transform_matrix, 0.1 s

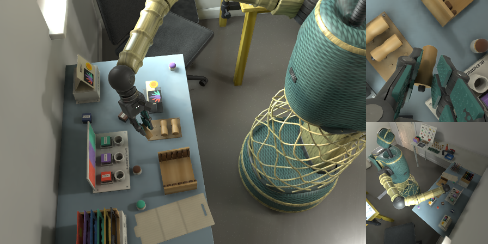R 793 82 106, -18 27 -95, 83 55 0, 24. Camera 763 769 1240, -9 -51 -85, -98 18 -1
matrix: -0.522 0.834 -0.177 0.793 0.791 0.551 0.267 0.082 0.320 -0.001 -0.947 0.106; gripper: 0.024

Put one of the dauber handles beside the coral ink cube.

matrix: -0.637 0.758 -0.141 0.800 0.738 0.652 0.171 0.094 0.222 0.005 -0.975 0.105; gripper: 0.018
